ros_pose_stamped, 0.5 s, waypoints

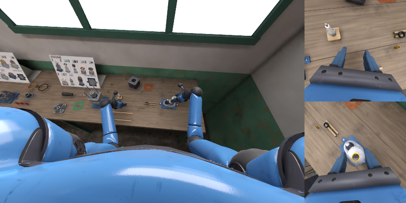R 569 -147 126, 30 45 -84, 83 -55 0, 55. L 519 312 56, 51 -20 -83, -36 -93 1, 53. Base. Head 5 60. Camera 97 6 860, 50 4 -87, 9 -100 0
right_pose: {position: {x: 0.5689, y: -0.1473, z: 0.1256}, orientation: {x: -0.846, y: -0.453, z: -0.247, w: 0.132}}
right_gripper: {position: 0.0552}
left_pose: {position: {x: 0.5185, y: 0.3116, z: 0.0559}, orientation: {x: 0.941, y: -0.175, z: 0.284, w: 0.055}}
left_gripper: {position: 0.0531}
base: {forward: 0.0000, left: 0.0000, turn_left: 0.000}
head: {pan: 0.086, tilt: 1.047}

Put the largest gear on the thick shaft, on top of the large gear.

right_pose: {position: {x: 0.5738, y: -0.1275, z: 0.1079}, orientation: {x: -0.827, y: -0.485, z: -0.243, w: 0.145}}
right_gripper: {position: 0.0453}
left_pose: {position: {x: 0.5116, y: 0.3664, z: 0.0281}, orientation: {x: 0.950, y: -0.128, z: 0.281, w: 0.036}}
base: {forward: 0.0002, left: 0.0000, turn_left: 0.000}
head: {pan: 0.086, tilt: 1.045}
